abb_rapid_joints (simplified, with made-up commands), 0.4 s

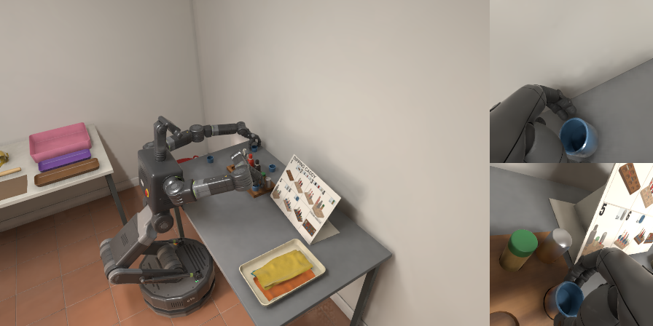R joints 115 30 -109 103 69 -96 122, 547 -175 55, 0 0 -100, 64 -77 0, 40, tips 15 19 124, 24 73 125, 6 74 125, -10 43 56, -22 42 51. L joints 99 16 -93 34 71 -55 37, 783 223 33, 1 -1 -100, -98 -20 -1, 64, tips 15 -7 124, 24 -87 126, 6 -87 126, -10 -40 66, -21 -40 59. Torso joints 179. Base. Camera -231 -1437 1281, 40 71 -58, 86 -50 -2
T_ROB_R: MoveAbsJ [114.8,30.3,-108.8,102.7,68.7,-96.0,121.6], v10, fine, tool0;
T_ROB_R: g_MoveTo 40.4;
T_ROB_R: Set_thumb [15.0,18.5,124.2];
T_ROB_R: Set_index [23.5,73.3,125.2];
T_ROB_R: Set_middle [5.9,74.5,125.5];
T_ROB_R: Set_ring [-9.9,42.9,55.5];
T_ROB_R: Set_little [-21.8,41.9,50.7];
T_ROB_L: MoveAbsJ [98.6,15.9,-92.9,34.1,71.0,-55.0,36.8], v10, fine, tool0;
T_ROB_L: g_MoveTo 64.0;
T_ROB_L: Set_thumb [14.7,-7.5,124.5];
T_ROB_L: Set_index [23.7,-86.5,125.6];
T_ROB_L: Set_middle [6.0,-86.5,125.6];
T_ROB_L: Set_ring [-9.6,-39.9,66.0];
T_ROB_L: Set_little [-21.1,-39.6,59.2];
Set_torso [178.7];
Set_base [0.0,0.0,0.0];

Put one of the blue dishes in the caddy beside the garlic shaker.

T_ROB_R: MoveAbsJ [113.6,30.1,-109.2,102.6,67.7,-95.4,122.3], v30, fine, tool0;
T_ROB_R: g_MoveTo 25.5;
T_ROB_R: Set_thumb [16.5,37.3,120.3];
T_ROB_R: Set_index [22.5,63.8,123.4];
T_ROB_R: Set_middle [6.4,63.9,122.1];
T_ROB_R: Set_ring [-10.0,43.1,55.2];
T_ROB_R: Set_little [-21.5,41.9,50.7];
T_ROB_L: Set_index [23.7,-86.6,124.8];
T_ROB_L: Set_middle [5.8,-86.6,125.6];
T_ROB_L: Set_ring [-9.7,-39.8,66.0];
T_ROB_L: Set_little [-21.7,-39.6,58.6];
Set_base [0.0,-0.2,0.0];
